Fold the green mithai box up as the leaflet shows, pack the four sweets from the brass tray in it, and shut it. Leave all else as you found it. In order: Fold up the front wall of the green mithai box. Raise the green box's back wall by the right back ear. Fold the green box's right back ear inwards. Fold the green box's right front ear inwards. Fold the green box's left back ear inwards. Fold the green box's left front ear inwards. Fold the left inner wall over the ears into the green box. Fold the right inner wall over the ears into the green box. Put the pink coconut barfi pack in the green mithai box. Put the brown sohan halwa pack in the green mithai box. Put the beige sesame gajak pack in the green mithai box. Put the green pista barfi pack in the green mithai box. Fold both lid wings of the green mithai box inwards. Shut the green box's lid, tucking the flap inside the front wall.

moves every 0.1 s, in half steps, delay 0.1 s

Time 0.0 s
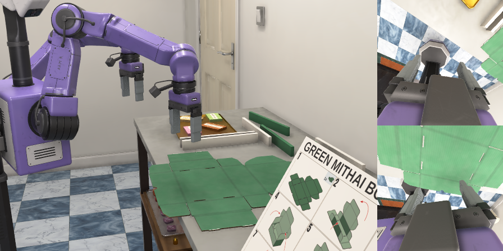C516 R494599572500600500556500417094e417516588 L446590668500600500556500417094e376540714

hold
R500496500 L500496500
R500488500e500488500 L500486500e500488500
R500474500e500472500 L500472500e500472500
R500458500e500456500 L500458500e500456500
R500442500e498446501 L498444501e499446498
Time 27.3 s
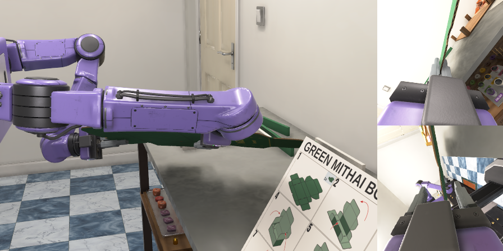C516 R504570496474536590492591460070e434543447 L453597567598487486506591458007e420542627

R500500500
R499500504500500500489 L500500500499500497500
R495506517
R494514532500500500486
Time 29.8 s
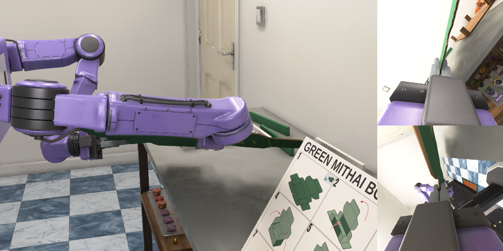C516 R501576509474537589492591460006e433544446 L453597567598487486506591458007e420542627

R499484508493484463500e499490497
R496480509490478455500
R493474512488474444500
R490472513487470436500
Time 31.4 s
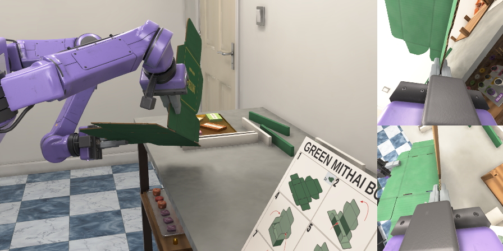C516 R488564516520576562598488484006e415537428 L453597567598487485506591458007e420542627

R461514501482462422500
R465516501484466429500
R470518499485470436500
R475518498488474444500
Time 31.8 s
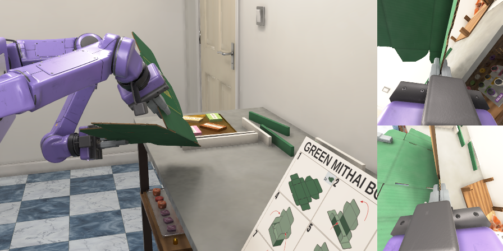C516 R482566517541567561582443508006e403542420 L453597567598487485506591458007e420541627

R480516496489478452500
R484514498492480462500
R490512498492486471500
R494510500495490481500
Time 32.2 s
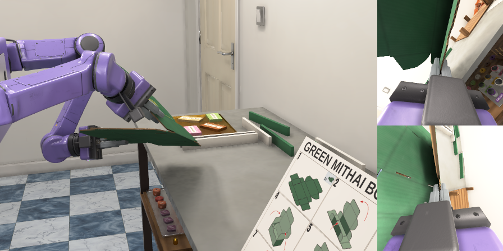C516 R479568516549560563565426519006e397543418 L453597567598487484506591459007e420541627

hold
R497508501496498494500
hold
R497506501
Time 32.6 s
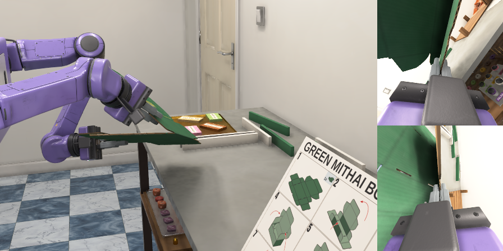C516 R478569516551556565557421523006e395544417 L453598567598487484506592460007e420541626

hold
hold
hold
R509496504502512527500
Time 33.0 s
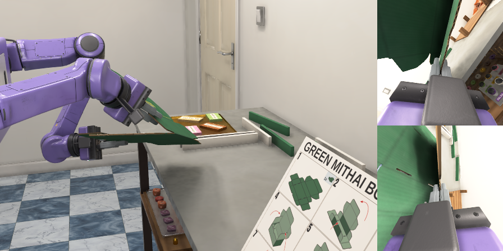C516 R478569516551556565557421523006e394544417 L453598567598487484506592460007e420541626

R519486507509524553500
R527480509513534574500
R533476509516538582500
R535478505518538585500e577474540
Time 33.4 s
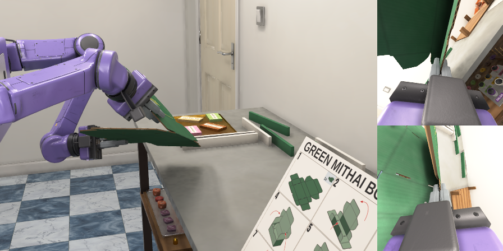C516 R481567516543566562578438512006e403541421 L453597567598487486506591458007e420542627

R533480503517536580500e569480539
R532484500515534575500
R531488498513532568500
R529492497512528561500
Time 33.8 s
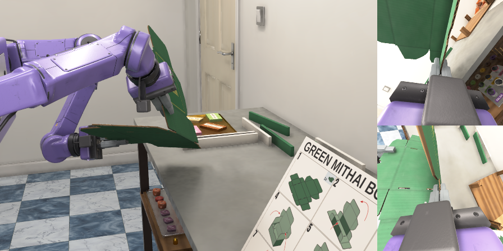C516 R486565517526574561596472493006e412538425 L453597567598487486506591458007e420542627

R527496498511524554500
R521500496510520545500
R517500496509518536500 L500498500
R512500496507514526500
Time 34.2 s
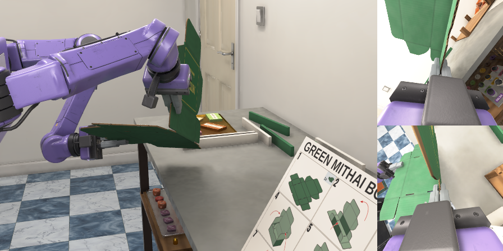C516 R490564516510576564597506478006e419536431 L453597567598487486506591458007e420542627

R509500499503510519539
hold
hold
hold
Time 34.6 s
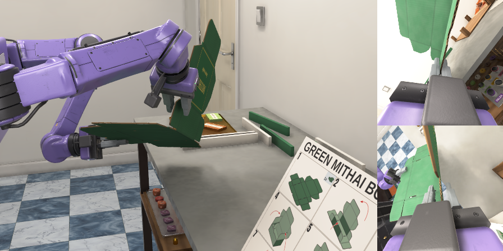C516 R492564516505576565595517473045e421535433 L453597567598486486506590458007e420542627

R500494496500500500508
R498474478
R496448455500500500507
R494428439
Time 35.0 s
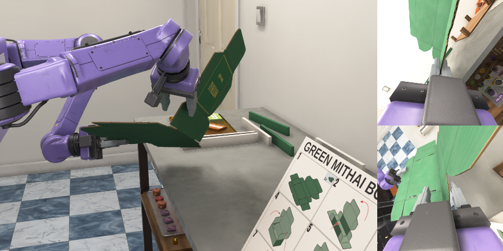C516 R492563515505576565595517473053e421535432 L453597567598487486506590458007e420542627

R492424434
R494442450
R497466471
hold
